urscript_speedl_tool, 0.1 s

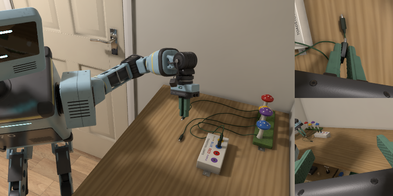R -536 369 413, 100 7 -2, -2 -11 -99, 110. L 149 601 806, 1 92 -39, -64 31 71, 11. Base. Camera 685, 0 55 84, 100 -1 0

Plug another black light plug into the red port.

speedl(in_tool([0.000, 0.000, 0.000, 0.00, 0.00, 0.00]), a=5) # right
rq_move(0) # right
speedl(in_tool([0.020, -0.153, 0.004, 0.08, -0.69, 1.11]), a=5) # left
rq_move(255) # left
set_base([0.000, 0.000, 0.00])
